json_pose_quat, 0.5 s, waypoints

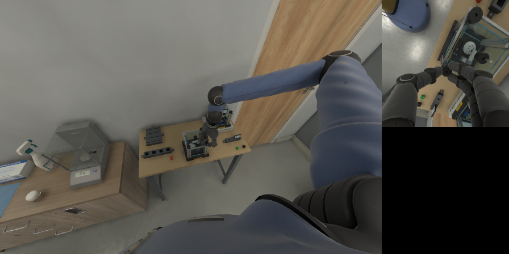R 577 -251 164, 6 2 -100, 93 36 7, 11, tips 0 -17 175, 15 16 177, -15 16 178. Base. Head -14 48. Camera 133 -27 859, 65 -16 -75, -25 -97 0
{"arm": {"position": [0.577, -0.251, 0.164], "rotation": [0.020, 0.563, 0.826, 0.026], "gripper": 0.011, "thumb": [0.000, -0.017, 0.175], "index": [0.015, 0.016, 0.177], "middle": [-0.015, 0.016, 0.178]}, "base": [0.000, 0.000, 0.000], "head": [-0.250, 0.838]}

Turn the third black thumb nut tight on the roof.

{"arm": {"position": [0.579, -0.250, 0.167], "rotation": [0.014, 0.457, 0.889, 0.029], "gripper": 0.017, "thumb": [0.000, -0.021, 0.176], "index": [0.015, 0.019, 0.177], "middle": [-0.015, 0.020, 0.178]}, "head": [-0.249, 0.838]}
